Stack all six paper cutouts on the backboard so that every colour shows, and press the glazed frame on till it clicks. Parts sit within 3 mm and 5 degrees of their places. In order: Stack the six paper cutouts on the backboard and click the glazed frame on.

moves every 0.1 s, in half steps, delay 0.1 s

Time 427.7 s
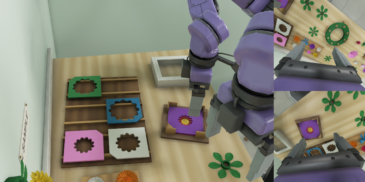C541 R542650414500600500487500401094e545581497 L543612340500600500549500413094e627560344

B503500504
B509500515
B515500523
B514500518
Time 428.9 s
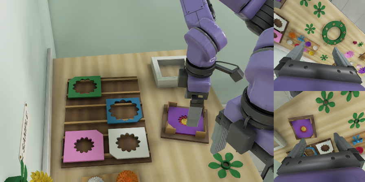C541 R539651405500600500492500400094e537581488 L544613331500600500554500416094e627560340

hold
R500500500
hold
hold
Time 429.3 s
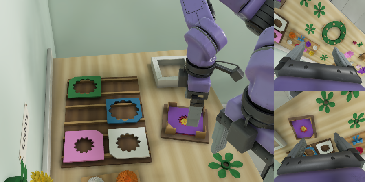C541 R539650405500600500493500400094e537581488 L544612331500600500554500416094e628560340

R488502502500500500497
R471506503500498500500
R441514505500496500497
R411522506500494500500
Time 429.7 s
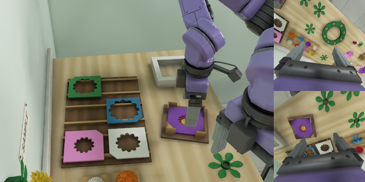C541 R537651405500600500493500400091e537582488 L544612331500600500554500416094e628560340

R384528511500492500497e483538501
R365532513500490500500e481542495
R355534514500488500497e479544487
R352534513500488503500e478540477
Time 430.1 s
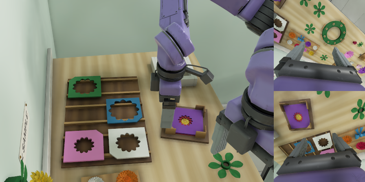C541 R520655406501600500497500400086e534587488 L544612331500600500554500416094e628560340

R351534512500488503497e478540467
R351536512500490503500e479540455
R351538512498490501497e478542443
R354542512500490503500e481546433
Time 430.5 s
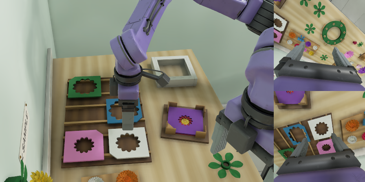C541 R494661408501600500504500400080e530594483 L544612331500600500554500416094e628560340

R371550511500490503497e482552429
R394556510500492503500
R429554505500494503497
R460544502
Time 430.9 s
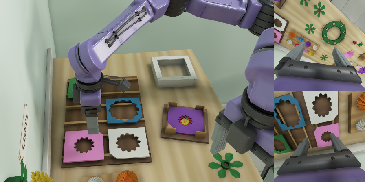C541 R472669410501600500510500400074e528603471 L544612331500600500554500416094e628560340

R483526498500498503497
hold
R499502498498500501497
hold
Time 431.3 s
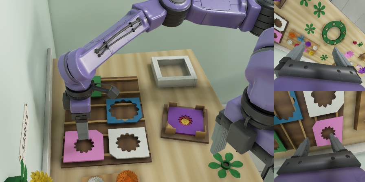C541 R466675410500600500511500401068e527607467 L544612331500600500554500416094e628560340

R500500500500500500497
hold
R502500499500500500497
hold
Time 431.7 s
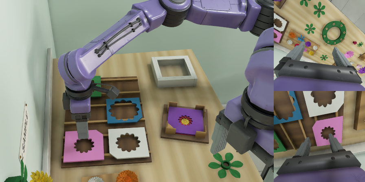C541 R466675410500600500511500401062e527607467 L544612331500600500554500416094e628560340

R500500500500500500497
hold
R500500500500500500497
hold
